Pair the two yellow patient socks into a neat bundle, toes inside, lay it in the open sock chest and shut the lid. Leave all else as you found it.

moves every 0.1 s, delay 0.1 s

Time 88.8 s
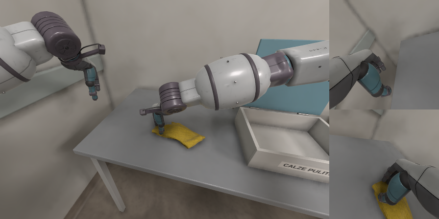C533 R494602370500600500475500597041t521527653i530589654m506589654e609509325 L424559379500600500535500406061t521483654i530402655m506402654e355530273 E490535

hold
R500504500t500501501i500499501m500499501
Rt500504500i500496500m500496500
hold
R501503500t501505500i500495500m500495500
Ri500496500m500496500
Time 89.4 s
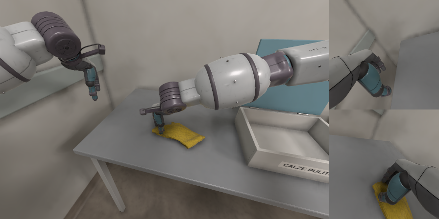C533 R493602370500600500475500597035t521529653i530585654m506585654e609509325 L424559379500600500535500406061t521483654i530402655m506402654e355530272 E490535

Rt501504500i500496500m500496500
R500504500t500505500i500495500m500496500
Rm500496500
R500503500t500505500i500495500m500496500
Rt501505500i500495500m500496500
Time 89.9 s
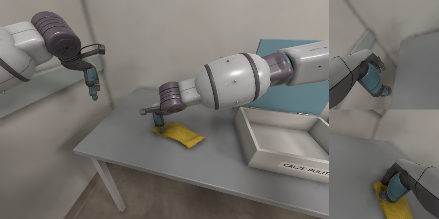C533 R493602369500600500475500597024t521534653i530578655m506579654e609509325 L424559379500600500535500406061t521483654i530402655m506402654e355530272 E490535

Rt501505500i500495500m500496500
Rt501506500i500495500m500496500
Rt501506500i500495500m500496501
Rt500506500i500495500m500496501
Rt500506500i500494500m500495500
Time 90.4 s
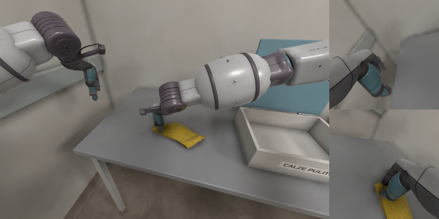C533 R493602369500600500475500597010t521541654i530571655m506572655e609509325 L424559379500600500535500406061t521483654i530402655m506402654e355530272 E490535

Rt500506500i500494500m500494500
Rt500507500i500494500m500494500
Rt500503499i500493499m500495500
R501503501m500494500
Rt501506498i500496498m500499499
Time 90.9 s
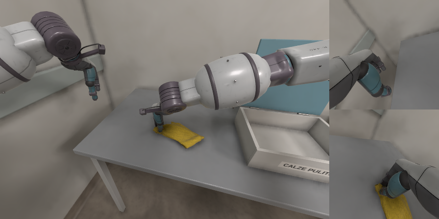C533 R493601370500600500475500597002t521543654i530565655m506565655e609509325 L424559379500600500535500406061t521483654i530402655m506402654e355530272 E490535

Rt502520494i499488495m500495497
Rt504533488i499480491m501492495
Rt505541483i498474488m501489494
R501503500
hold
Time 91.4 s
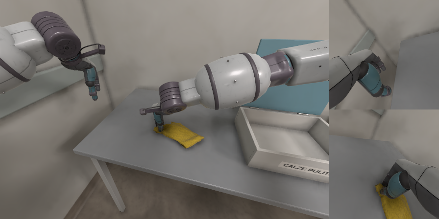C533 R494602370500600500475500597000t520546654i529565655m506564654e609509325 L424559378500600500535500406061t521483654i530402655m506402654e355530272 E490535

Rt506539482i499473487m501489494
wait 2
R504492498
R508480496
R512469494
R515465492
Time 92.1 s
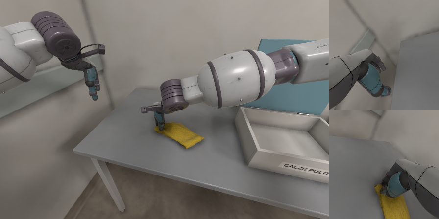C533 R496596368500600500475500597000t520547654i530565655m505564654e613505321 L424559378500600500535500406061t521483654i530402655m506402654e355530272 E490535

R518466491500501500500e520486483
R520468491499503499500e521489483
R522470491499504499500
R524471491500504500500
R525472490500504500500
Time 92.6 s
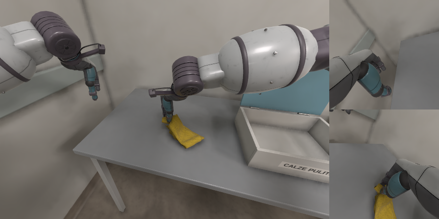C533 R506579363500600500479500598000t520547654i530565655m505564654e624498311 L424559378500600500535500406061t521483654i530402655m506402654e355530272 E490535

R524474490499504500500
R520479492499504499500
R515485495
R508492498500501499500
hold
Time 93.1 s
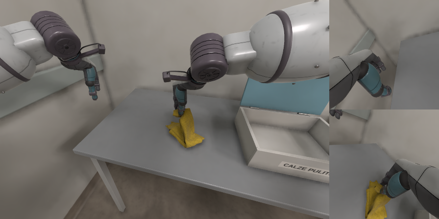C533 R516568360500600500485500599000t520547654i530565655m505564654e632495303 L424559378500600500535500406061t521483654i530402655m506402654e355530272 E490535

hold
hold
R495506508500505500500
R492513517500509500500e481501517
R488519524499512500500e475504523
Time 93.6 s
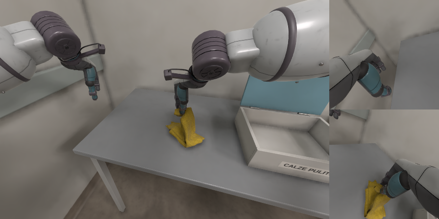C533 R515569362500600500489500599000t520547654i530565655m505564654e628495307 L424559378499600500535500406061t521483654i530402655m506402654e354530273 E490535

R487520526499512500500
R487521524500510500500
R488522520501507500500
R488523516501504500500
R487524515
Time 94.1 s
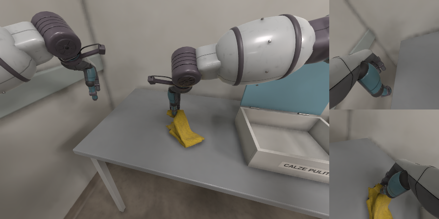C533 R509580374500600499506501600000t520547654i530564655m505564654e616498317 L424559378499600500535500406061t521483654i530402655m506402654e355530272 E490535

R488524513
R489525511e488514512
R492524508
R494523507
R495520505
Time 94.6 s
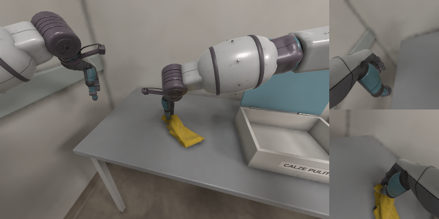C533 R504593379500600499507501600000t520547654i530564655m505564654e608503323 L424559378499600500535500406061t521483654i530402655m506402654e355530272 E490535

R496518503
R498510502
hold
hold
hold
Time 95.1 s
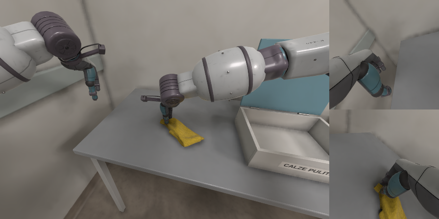C533 R502599381500600500507500600000t520547654i530564655m505564654e607506325 L424559378500600500535500406061t521483654i530402655m506402654e355530272 E490535

R499500501t505532486i499479490m501494496
R498500503t502504497i500506500m500515501
R497499503t502469501i501535501m500536502
R496498503t503460501i502539500m501540501
R496497503t501458500
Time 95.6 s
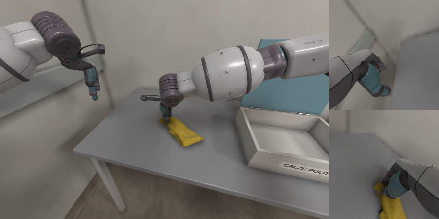C533 R501599382500600500507500600032t521534654i529585657m505588656e605505325 L424559378500600500535500406061t521483654i530402655m506402654e355530272 E490535

R497495503t500480499i500518498m501515499
R498487502500497500500t500493499
R500479501500494500500
R505476496500491500500e518493489
R508479492500487501500
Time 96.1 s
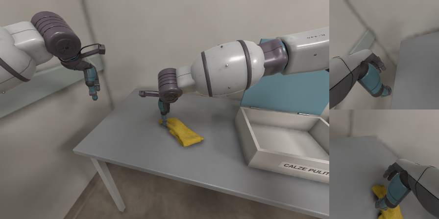C533 R501592383500600500501500600085t522505653i530611655m506610655e608502323 L424559378500600500535500406061t521483654i530402655m506402654e355530272 E490535

R509488490500485501500
R509494491500484500500
R510498490500484500500
R510499489500484500500
R511500488500484501500
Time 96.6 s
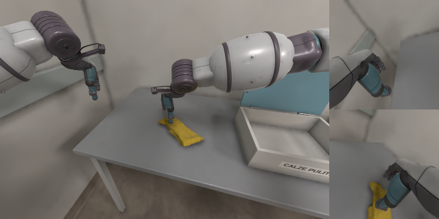C533 R505587378500600500473500596085t522505653i530611655m506610655e621502316 L424559378500600500535500406061t521483654i530402655m506402654e355530272 E490535

R511499488499484501500
R512499489499485500500
R511499488500485500500e520507486
R511500488500484500500e520509486
R511500488499484501500
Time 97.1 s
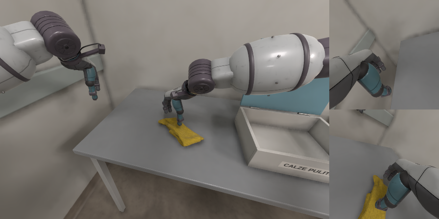C533 R511587371500600501447500585085t522505653i530611655m506610655e632505308 L424559378500600500535500406061t521483654i530402655m506402654e355530272 E490535

R510500490499486501500
R509500491500488500500
R507500493500491500500
R505500495499493500500
R502500497499496500500
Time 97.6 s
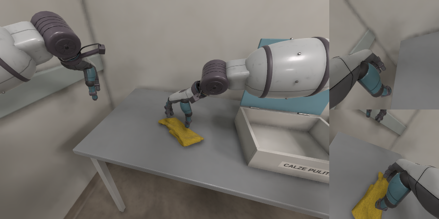C533 R516587366500600501430499571085t522505653i530611655m506610655e638507303 L424559378500600500535500406061t521483654i530402655m506402654e355530272 E490535

hold
hold
hold
R501505501500502500500
R501515502500504500500
R501524502500506500500
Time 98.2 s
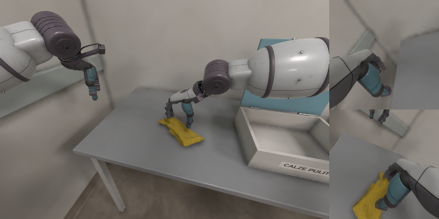C533 R516588366500600500429500571085t522505653i530611655m506610655e638508303 L424559378500600500535500406061t521483654i530402655m506402654e355530272 E490535

R501526502500506500500
R501524501500505500500
R501519501500504500500
R501514500500503500500
R501507501
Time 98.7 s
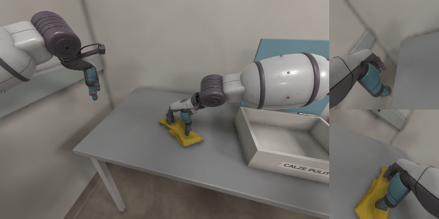C533 R517600367500600500436500577085t522505653i530611655m506610655e636511306 L424559378499600500535500406061t521483654i530402655m506402654e355530272 E490535

R500504500
Rt500501500m499501500
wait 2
Rt500502500i500499500m500499500
Rt500505500i500496500m500495500
Ri500495500
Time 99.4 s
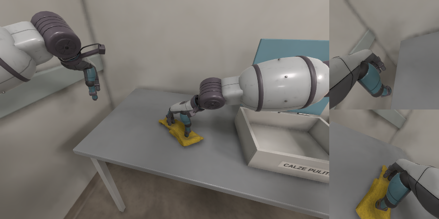C533 R516601367500600500436500577083t521506653i530610655m506609654e636511306 L424559378500600500535500406061t521483654i530402655m506402654e355530272 E490535

Rt500505500i500495500m500495500
R501504500t500505500i500495500m500495500
Rt500505500i500495500m500495500
R501503500t501505500i500495500m500495500
Rt501506500i500495500m500495500
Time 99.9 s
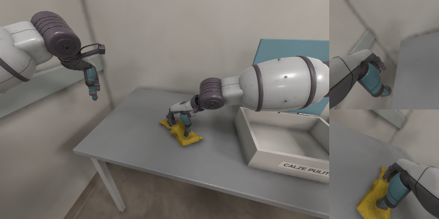C533 R516601367500600500436500577072t521510653i529602655m506602654e636511306 L424559378500600500535500406061t521483654i530402655m506402654e355530272 E490535

Ri500495500m500495500
Rt500506500i500495500m500495500
Rt500506500i500495500m500496500
Ri500495500m500496500
Rt500505500i501495500m500496500
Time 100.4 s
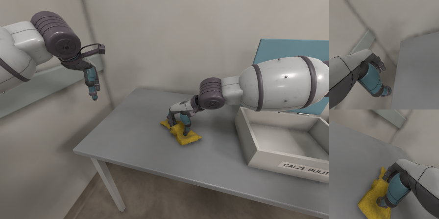C533 R517601367500600500436500577060t521515653i529596655m506596654e636511306 L424559378500600500535500406061t521483654i530402655m506402654e355530272 E490535

Rt500505500i501495500m500496500
Rt500505500i500495500m500496500
Rt501505501i500495500m500496501
Rt501505501i500495500m500496501
Rt501506500i500495500m500496500
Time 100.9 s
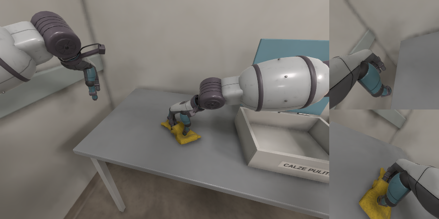C533 R517601367500600500436500577050t521519654i530589655m506590655e636511306 L424559378500600500535500406061t521483654i530402655m506402654e355530272 E490535

Rt500506500i500494500m500495500
Rt500507500i500494500m500495500
Rt500506500i500494500m500495500
Rt500507500i500494500m500495500
Rt501507500i500494500m500495500
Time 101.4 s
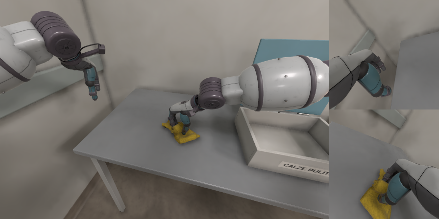C533 R517601367500600500436500577037t521524654i530580655m506583654e636511306 L424559378500600500535500406061t521483654i530402655m506402654e355530272 E490535

Rt501507499i500494499m500495500
Rt501508499i500493499m500495500
Rt500507500i500494500m500495500
Rt500506500m500495500
Rt500501500i500495500m500495500
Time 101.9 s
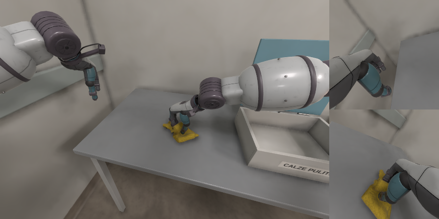C533 R517601367500600500436500577023t521530654i530573655m506576655e636511306 L424559378500600500535500406061t521483654i530402655m506402654e355530272 E490535

R501503501i500493499m500495500
Ri500493500m500495500
Ri500493500m500495500
Ri500492499m500494500
Rm500494499
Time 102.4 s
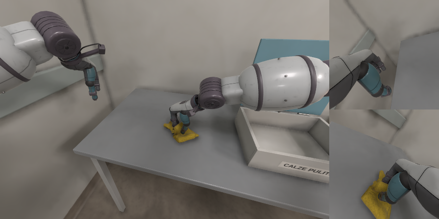C533 R517600367500600500436500577019t521529654i530566656m506570655e636511306 L424559378500600500535500406061t521483654i530402655m506402654e355530272 E490535

Rm500493499
Rm500494499
Rm500494499
Rt501512498i499493497m500498498
Rt502527494i499485494m500494496
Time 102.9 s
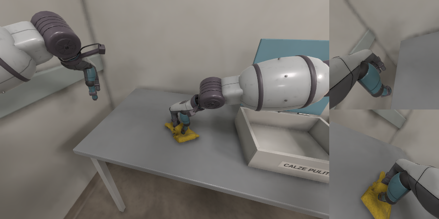C533 R517600367500600500436500577015t521527654i530563655m506564655e636511306 L424559378500600500535500406061t521483654i530402655m506402654e355530272 E490535

Rt504539488i498477489m501490494
Rt504542486i498475488m501488494
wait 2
Rt505541486m501487494
Rt505541485m502486494
Rt505542485
hold
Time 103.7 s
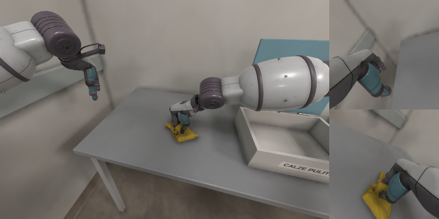C533 R517600367500600500436500577010t521532654i530561655m507564655e636511306 L424559378500600500535500406061t521483654i530402655m506402654e355530272 E490535

R501499500500500499500m499486493
R503486499498500498500
R505472499496500497500
R506459499495500496500t504543485m502486493
R507452498494500495500e499477493
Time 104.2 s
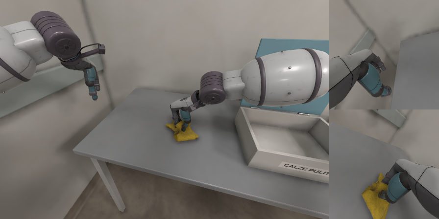C533 R518593367503600496437505577010t521532654i530562655m505563655e636504304 L424559378500600500535500406061t521483654i530402655m506402654e355530272 E490535

R508450499494500494500e499478493
R508451500494500494500e496479495
R507454499494499495500
R506458499494499495500
R505468499495500496500t504543484
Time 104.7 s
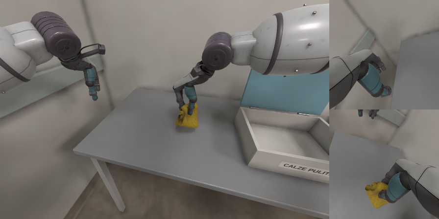C533 R523568366511598487437518576010t522532654i530562655m509563655e635494301 L424559378500600500535500406061t521483654i530402655m506402654e355530272 E490535

R503479500497500497500
R501490500
R500497500499500499500
R500500500
hold
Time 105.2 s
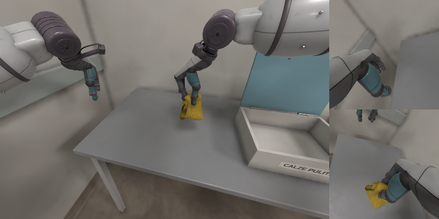C533 R524560365515597483438523575010t522532654i530561655m509563655e633491300 L424559378500600500535500406061t521483654i530402655m506402654e355530272 E490535

hold
hold
hold
hold
hold
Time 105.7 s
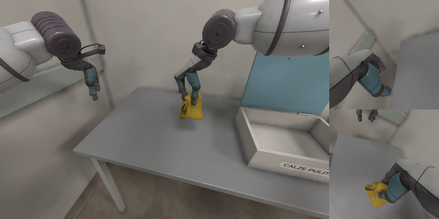C533 R524560365515597483438523575010t522532654i530561655m509563655e633491301 L424559378500600500535500406061t521483654i530402655m506402654e355530272 E490535

hold
hold
hold
hold
hold
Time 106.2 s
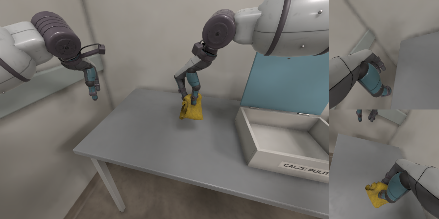C533 R524560365515597483438523575010t522532654i530561655m509563655e633491301 L424559378500600500535500406061t521483654i530402655m506402654e355530272 E490535

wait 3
R513496497498498498500
R528491494496497496500
R542487492495495495500e520507483
R550485490494494494500e522510481
R553484490493494493500m498486493
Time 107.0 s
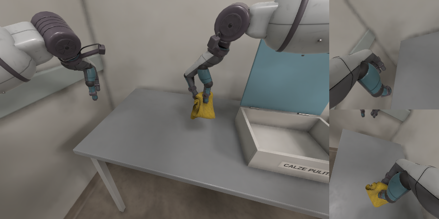C533 R540556362522595478435531570010t522532654i530561655m509563655e641494294 L424559379500600500535500406061t521483654i530402655m506402654e354530272 E490535

R553484490492494492500
R553484490492494492500
R553484489492494492500
R554486488493494492500e516509482
R554489487494495492500e517511481
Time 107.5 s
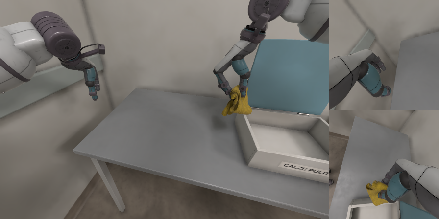C533 R568547356536588470433547558009t523531654i530561654m509562655e651497283 L424559378500600500535500406061t521483654i530402655m506402654e355530272 E490535

R555493486495496494500e519515478
R554496485496497496500e521519475
R555499483497498496500
R554500483497498496500
R554501483497498496500
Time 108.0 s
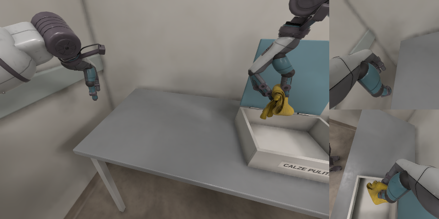C533 R597545347543584468434554552009t523531654i530561654m509562655e662509269 L424560379500600500535500406061t521483654i530402655m506402654e354530272 E490535

R554500484497498497500
R554500484497498497500
R554500483497498496500
R554502483497498496500
R552506484497498496500
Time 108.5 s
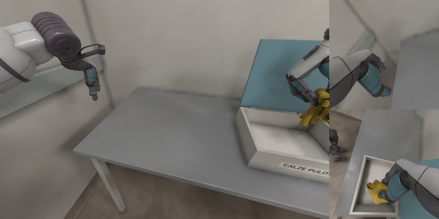C533 R625546338548581466434559547009t523531654i530561654m509561655e669523256 L424560379500600500535500406061t521483654i530402655m506402654e354530272 E490535

R543515487
R532525490498499497500
R519531494
R508534497
R502535499
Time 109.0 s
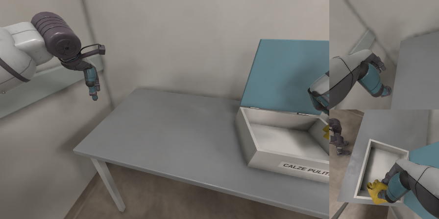C533 R640558333551579465435562545009t523531654i530561654m509561655e672535247 L424560379500600500535500406061t521483654i530402655m506402654e354530272 E490535

R501535500
R499535501
R496534503
R492532505
R489528507
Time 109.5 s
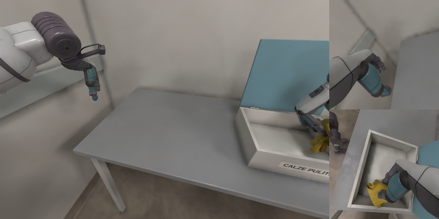C533 R638576334551578464436562545009t523531654i530561654m509561655e673539245 L424560379499600500535500406061t521483654i530402655m506402654e354530272 E490535

R485524510
R483522511
R482520512
R481518512
R481516513
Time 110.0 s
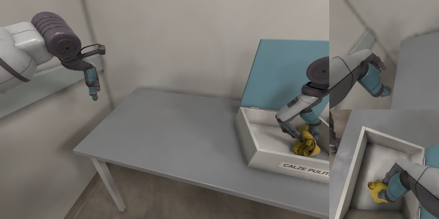C533 R630588340551578464436562545009t523531654i530561654m509561655e671533251 L424560379499600500535500406061t521483654i530402655m506402654e355530272 E490535

R482514512e496488516
R484512511e496490515
R486510510500500501500e496493514
R491506506e497494508
hold
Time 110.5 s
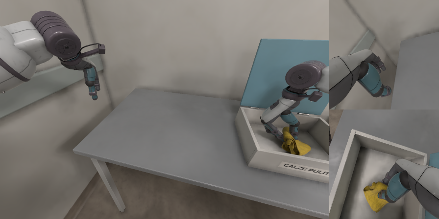C533 R622594345551578464435562544009t523531654i530561654m509561655e669527259 L424559378499600500535500406061t521483654i530402655m506402654e355530272 E490535

R500500500
hold
hold
Rt502540486i498480490m498490494
R500499500t500522494i499500499m497507499
Rt498497499i500523502m498528502
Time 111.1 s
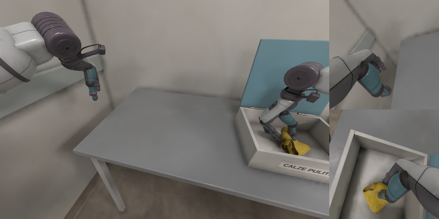C533 R622594346551579465435562545010t523531654i530561654m508562654e669527259 L424560379500600500535500406061t521483654i530402655m506402654e355530272 E490535

R500499500t498485500i499532501m498530501
Rt499480500i499529499m499524499
Rt500486499i500521497m499515498
Rt500496499i500508498m500507499
Rt500501500i500501500
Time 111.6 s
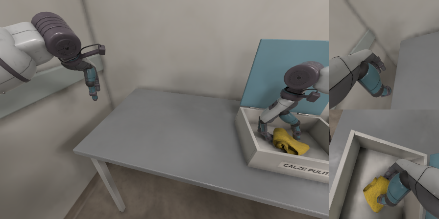C533 R622594346551579465435562545062t521516653i530599654m506598654e669527259 L424560379500600500535500406061t521483654i530402655m506402654e355530272 E490535

hold
Rm500499500
hold
R500499500
R499495501
R495486503
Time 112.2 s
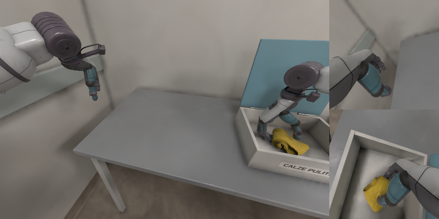C533 R622593346551579465435562545060t521518653i529598655m506598654e669527259 L424560379500600500535500406061t521483654i530402655m506402654e354530272 E490535

R494476505501499501500
R495466504502499503500
R498460501503500505500
R501456499504500506500
R502460498504500506500
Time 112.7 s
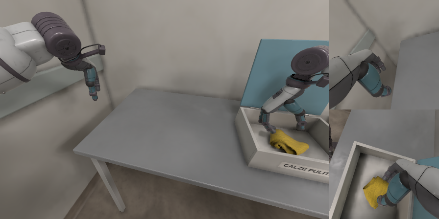C533 R620578347547582468432557546060t521518653i529598655m506598654e669525258 L424560379500600500535500406061t521483654i530402655m506402654e355530272 E490535

R501468499503500505500
R501480500502500503500
R500491500
R501498500
hold
